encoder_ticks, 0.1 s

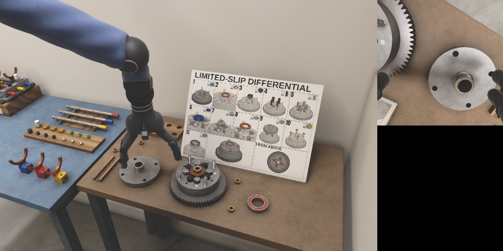R joints 119 -2 124 108 50 18 85, 643 -606 881, 0 0 -100, 16 99 0, 146, tips 0 -85 177, 15 84 178, -15 83 178. Torso joints 617. Base. Camera -131 -587 1524, 81 -15 -57, -22 -97 -6
3407,2025,3454,3282,2622,2254,3016,146,0,-85,177,15,84,178,-15,83,178,617,0,0,2048

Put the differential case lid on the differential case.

3393,2001,3464,3278,2630,2243,2967,146,0,-85,177,15,84,178,-15,84,178,617,0,0,2048
